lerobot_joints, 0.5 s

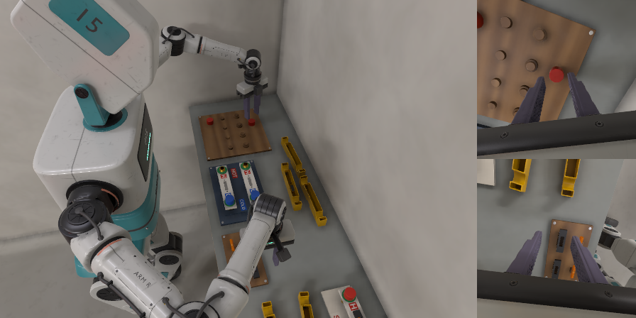R joints 89 50 -95 111 -93 85 -36, 428 -217 108, 0 0 -100, -99 -12 0, 53. L joints 93 65 -111 74 -83 74 -48, 485 492 59, 0 0 -100, 83 56 -1, 42. Torso joints 385. Base. Camera 325 -643 991, 6 68 -73, 99 -10 -2
{"right_j1.pos": 88.9, "right_j2.pos": 50.4, "right_j3.pos": -94.7, "right_j4.pos": 110.6, "right_j5.pos": -92.5, "right_j6.pos": 85.1, "right_j7.pos": -36.4, "right_grip.pos": 41, "left_j1.pos": 93.5, "left_j2.pos": 65.1, "left_j3.pos": -110.7, "left_j4.pos": 74.5, "left_j5.pos": -83.4, "left_j6.pos": 73.7, "left_j7.pos": -47.9, "left_grip.pos": 32, "t1.pos": 384.5, "forward.pos": 0.0, "left.pos": 0.0, "turn_left.pos": 0.0}

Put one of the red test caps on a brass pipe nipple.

{"right_j1.pos": 88.9, "right_j2.pos": 50.5, "right_j3.pos": -94.7, "right_j4.pos": 110.7, "right_j5.pos": -92.5, "right_j6.pos": 85.1, "right_j7.pos": -36.3, "right_grip.pos": 41, "left_j1.pos": 88.8, "left_j2.pos": 63.7, "left_j3.pos": -111.0, "left_j4.pos": 72.6, "left_j5.pos": -83.4, "left_j6.pos": 68.7, "left_j7.pos": -48.3, "left_grip.pos": 32, "t1.pos": 384.5, "forward.pos": 0.0, "left.pos": 0.0, "turn_left.pos": 0.0}
